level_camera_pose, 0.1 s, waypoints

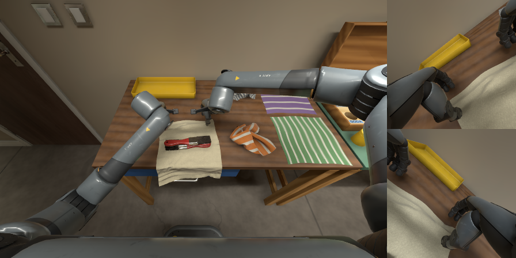R 60 514 467, 0 100 1, -11 -1 99, 48, tips 17 16 124, 27 80 125, 6 81 125, -16 80 121. L -142 515 451, 1 100 0, 11 0 -99, 50, tips 17 -14 124, 27 -81 125, 6 -81 125, -16 -81 121. Base. Head 0 52. Camera 1415, 0 79 62, 100 0 0
R515628367500600501489499599048t500500500i500500500m500500500r500500500 L465629363501600500511500401050t500500500i500500500m500500500r500500500 B500500500 E500500

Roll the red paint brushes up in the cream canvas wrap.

R514633368500600501489499599048t500497500i500499500m500499500 L465633364501600500511500401048t500501500i500501500m500501500 E501500
